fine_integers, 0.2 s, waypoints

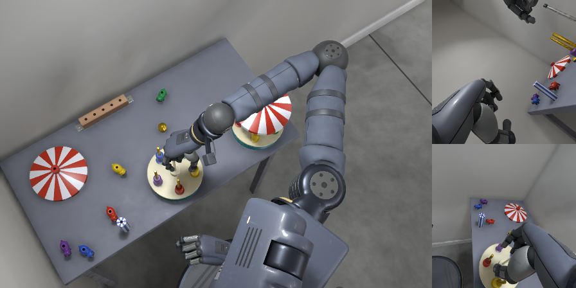R 378 -112 1018, -22 17 -96, 79 60 -8, 22, tips 15 21 124, 15 72 125, 6 44 74, -10 40 66, -22 40 59. L 240 44 931, 51 61 -60, -63 -21 -75, 25, tips 16 -19 107, 17 -75 107, 6 -43 74, -10 -40 66, -21 -39 59. Base. Camera 104 154 2216, 19 -30 -94, -77 -63 4
37805,-11233,101799,-12843,-25580,-780,2190,1462,2125,12435,1524,7238,12500,647,4392,7410,-1016,4023,6568,-2179,3951,5898,23998,4406,93068,-19187,11186,-1877,2515,1608,-1884,10683,1660,-7454,10735,616,-4345,7413,-972,-4033,6571,-2147,-3932,5945,0,0,0

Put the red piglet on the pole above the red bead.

37872,-6800,100618,-11965,-25936,-358,2220,1480,2172,12436,1518,7237,12497,644,4395,7423,-1021,4014,6568,-2154,3954,5902,23986,4392,93057,-19189,11192,-1874,2503,1609,-1956,10682,1661,-7441,10730,617,-4359,7361,-974,-4047,6573,-2130,-3931,5949,12,0,-1
